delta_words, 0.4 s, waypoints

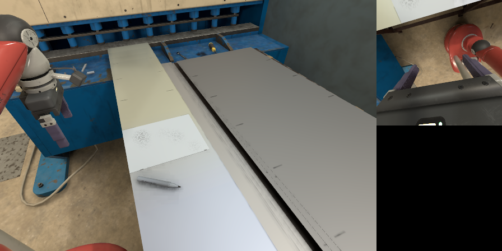R -328 342 384, 0 100 0, 35 0 -94, 110. Camera 506, -1 67 74, 100 2 0

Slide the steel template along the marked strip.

R right 11 down 2 tipnear 2 ccw 6 tipright 5 close 55
